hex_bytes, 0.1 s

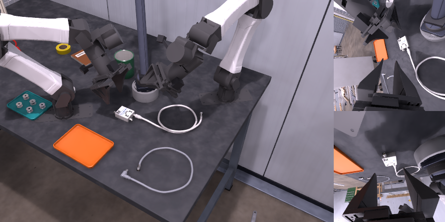R -172 763 856, 48 83 -29, 50 1 87, 70. L -53 669 815, -72 69 -9, 64 70 32, 31. Camera 844, 1 70 72, 100 -2 0

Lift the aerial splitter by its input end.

80B80E8287F47F280210080080080080080080097E
